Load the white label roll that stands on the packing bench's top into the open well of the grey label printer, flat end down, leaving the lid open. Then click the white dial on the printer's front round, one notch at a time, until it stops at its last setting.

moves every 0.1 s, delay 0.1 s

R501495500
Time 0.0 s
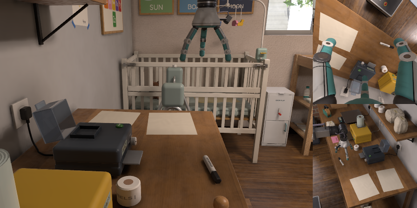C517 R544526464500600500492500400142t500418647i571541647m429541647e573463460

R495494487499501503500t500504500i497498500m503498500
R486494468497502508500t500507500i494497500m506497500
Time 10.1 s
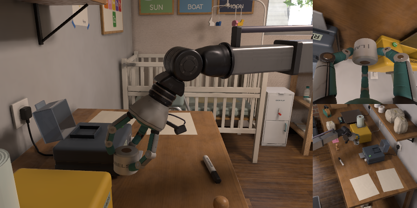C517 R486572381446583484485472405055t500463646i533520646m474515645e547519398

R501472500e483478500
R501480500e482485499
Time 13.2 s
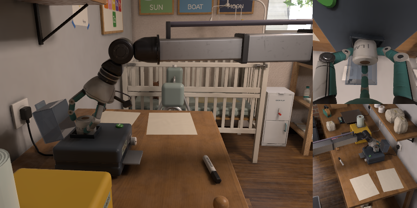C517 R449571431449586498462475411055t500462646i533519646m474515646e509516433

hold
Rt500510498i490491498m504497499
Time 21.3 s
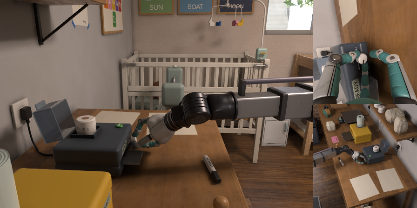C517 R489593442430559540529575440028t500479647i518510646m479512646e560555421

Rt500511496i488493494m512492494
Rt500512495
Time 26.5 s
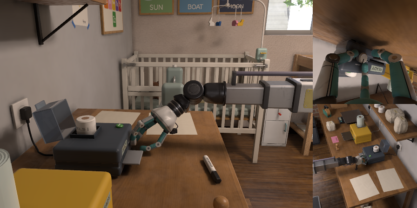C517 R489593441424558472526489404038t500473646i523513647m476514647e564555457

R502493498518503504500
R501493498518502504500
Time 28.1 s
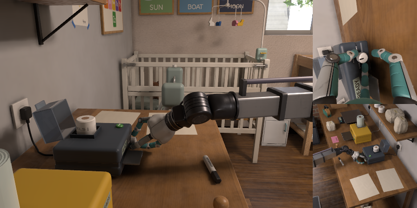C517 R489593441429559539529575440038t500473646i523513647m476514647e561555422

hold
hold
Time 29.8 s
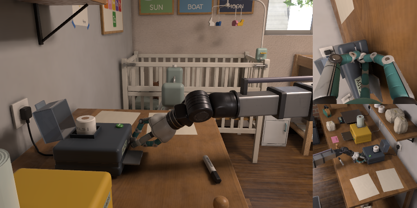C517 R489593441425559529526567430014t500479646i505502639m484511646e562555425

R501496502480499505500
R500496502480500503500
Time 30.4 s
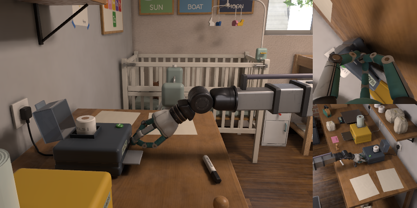C517 R489593441420560502522534409014t500479646i505502639m484511646e566555439

R500496501479499499500
R500495501480498497500
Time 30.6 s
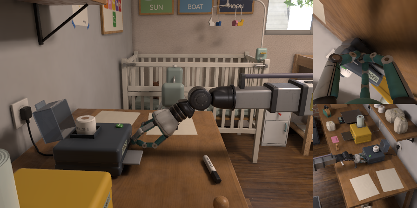C517 R489593441420559493522520405014t500479646i504502639m484511646e566555443

R500495501480498496500i496499498m519482486
R500495501480497495500
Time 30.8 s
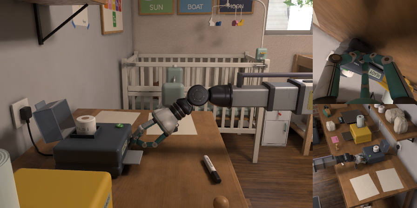C517 R489593441421559484524506403014t500479646i504502639m484511646e566555448

R500495501481496494500
R500495501482495493500m518481486
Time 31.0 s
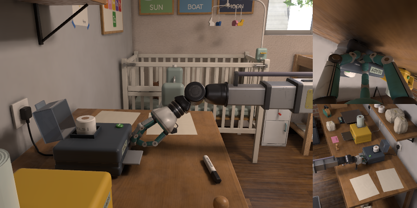C517 R489593441423559474526491404014t500480645i504502639m484511646e564555453

R500494501483494492500
R500494501484492491500m518479485
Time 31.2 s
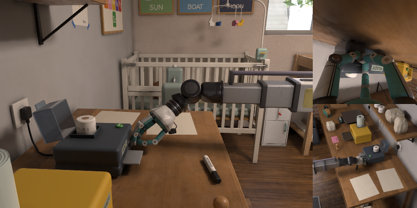C517 R489593441427558464529478407013t500480645i504502639m484511646e562555459

R500494502485490490500
R500494502486489489500i498499499
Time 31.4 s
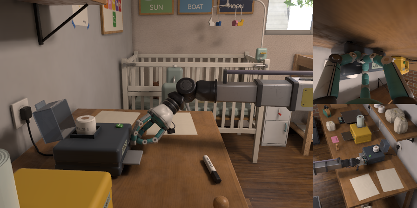C517 R489593442433558453532466412013t500480645i503502639m484511646e558555465

R500493502488488488500i499499500
R500493501491489491500i500500501m517478485
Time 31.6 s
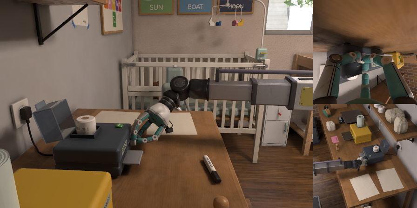C517 R489592442442558442536455418012t500480645i502502638m484511646e553555471

hold
hold
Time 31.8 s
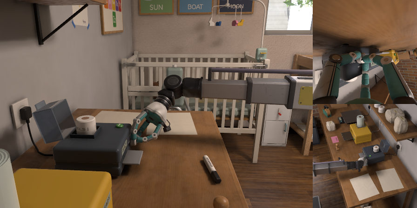C517 R489592442449557435539448424012t500480645i502502639m484511646e548555476

R502494498500499499500
Rt500509496m511490494
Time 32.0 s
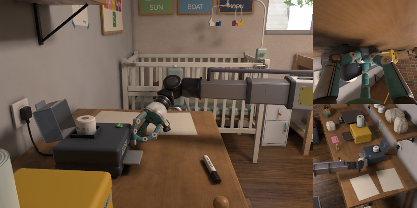C517 R489592442450557435539448424012t500480645i502502639m484511646e547555476

Rt500501500m501500500
Rt500499500m499500500
R501494499i501501500
Rt500499499i502501500m500500499
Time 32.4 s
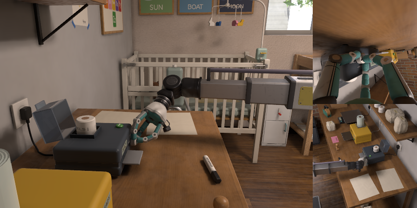C517 R489592442450557435539448424015t500478645i502502640m482513647e547555476

Rm500500499
Rt500496500i504502501m497502500
R501493499t500496500m496502500
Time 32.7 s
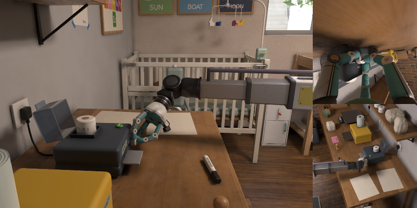C517 R489592442451557435539448424018t500477645i504503640m481513646e547555476

Rt500496500
Rt500498501i508504503m498500500
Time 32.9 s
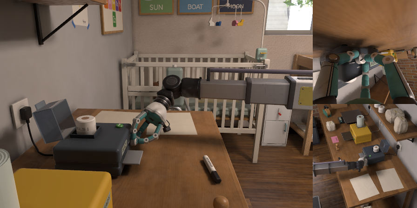C517 R489592442451557435539448424024t500474645i506504640m479514646e547555476

Ri513507504m499499500
Ri514508505m499499500
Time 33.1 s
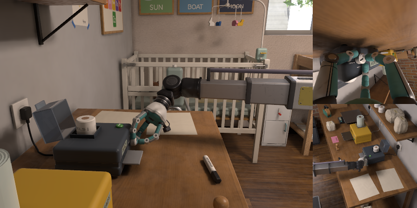C517 R489592442451557435539448424027t500473645i509505641m478514646e547555476

Ri511506504
Rt500500501
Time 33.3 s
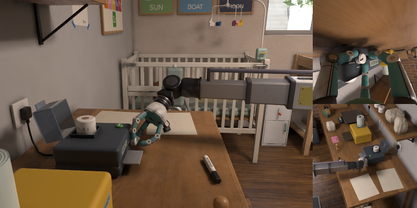C517 R489592442451557435539448424035t500473646i520511645m477514646e547555476

hold
Ri502501501
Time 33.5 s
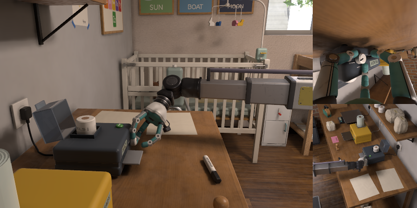C517 R489592442451557435539448424037t500473647i522512646m477514646e547555476

R502493500
R509493499
R519492498499500500500t500499500i502501500m498501501
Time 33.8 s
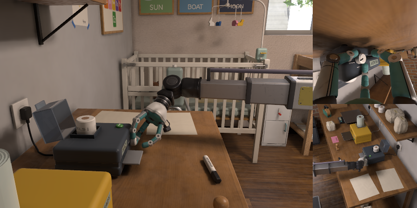C517 R490592442451557435539448424037t500473647i523513647m477514646e547555476

R532488497498500502500t500495500i505503500m495502501
R540485497496500503500t500492500i508505500m492504501
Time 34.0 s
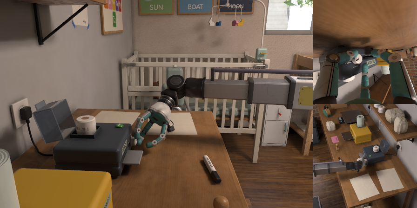C517 R494592441450556434539447425039t500472647i524513647m477514646e551555476

R543481497495500504500t500489500i510506500m490505500
R541480496494500505500t500490500i509505500m491505500
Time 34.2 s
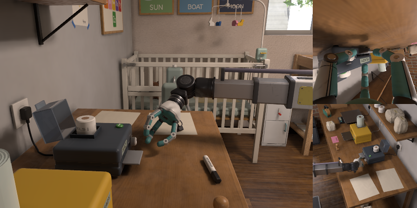C517 R503590441449553432541446427049t500467647i528516647m472516647e559555476

R535480497494500505500
R527482498495500504500
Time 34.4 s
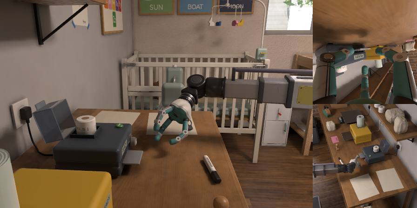C517 R512586440447548430543444429062t500461647i534519647m467519647e569555476

R515488499497500502500
hold
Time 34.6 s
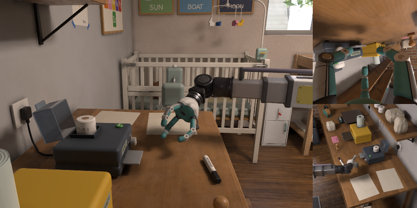C517 R517584440445544429544443431065t500459647i535520647m465520647e577555476

hold
hold
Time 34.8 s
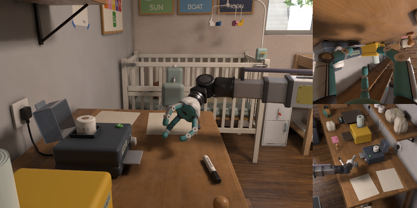C517 R517584440445544428544442431066t500459647i535520647m465520647e577555476

hold
hold
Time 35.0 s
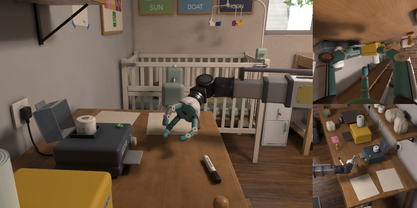C517 R517584440445544428544442431066t500459647i535520647m465520647e577555476

hold
hold
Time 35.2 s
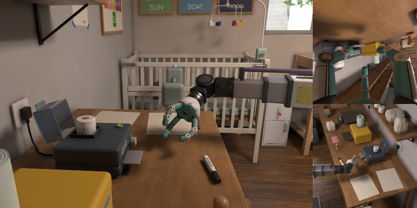C517 R517584440445544428544442431066t500459647i535520647m465520647e577555476

hold
hold
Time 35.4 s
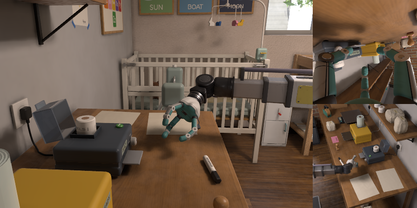C517 R517584440445544428544442431066t500459647i535520647m465520647e577555476

hold
hold
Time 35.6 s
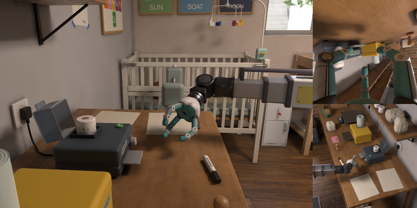C517 R517584440445544428544442431066t500459647i535520647m465520647e577555476

hold
hold
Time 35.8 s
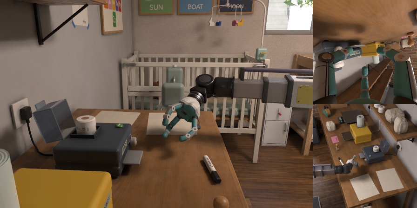C517 R517584440445544428544442431066t500459647i535520647m465520647e577555476

hold
hold
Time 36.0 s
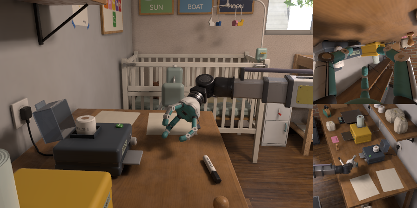C517 R517584440445544428544442431066t500459647i535520647m465520647e577555476

hold
hold
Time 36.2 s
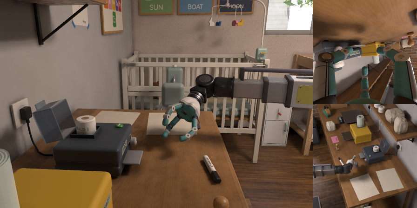C517 R517584440445544428544442431066t500459647i535520647m465520647e577555476

done
